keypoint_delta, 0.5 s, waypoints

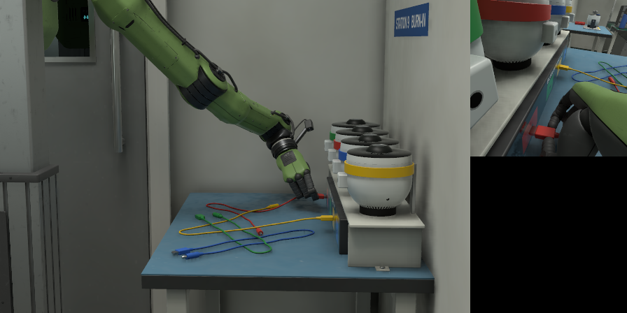R 194 383 1743, 47 88 -4, -7 -1 -100, 4, tips 17 33 106, 19 59 107, 7 45 63, -10 43 56. Base. Camera 406, 0 16 99, 100 1 0

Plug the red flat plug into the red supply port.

R503502499500500495500500504t504525484i505477484m500500500r500500500 B500500500
